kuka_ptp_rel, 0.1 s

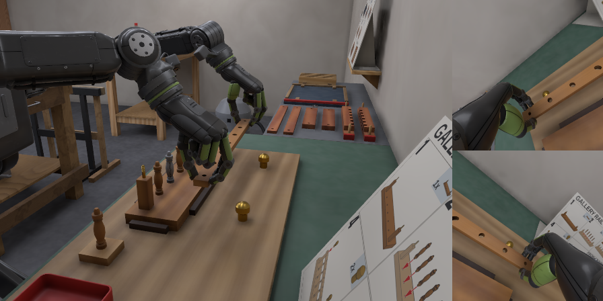R joints 116 29 -111 74 -95 65 -126, 643 -176 983, -1 1 -100, 99 -11 -1, 21, tips 15 28 124, 24 64 125, 6 64 125, -10 43 56, -22 41 51. L joints 105 26 -94 60 83 -67 31, 679 162 984, -1 0 -100, -99 11 1, 20, tips 16 -28 124, 24 -63 126, 7 -63 125, -10 -42 56, -22 -41 51. Torso joints 299. Base. Camera 763 -737 1243, -14 92 -36, 99 15 0

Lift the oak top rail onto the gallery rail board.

R: PTP_REL {A1 -1.31, A2 0.08, A3 -1.39, A4 0.76, A5 -1.34, A6 -2.05, A7 1.65}
R: GRIP(5.6)
L: PTP_REL {A1 -1.46, A2 0.32, A3 -1.22, A4 0.79, A5 -0.79, A6 2.14, A7 1.10}
L: GRIP(6.0)
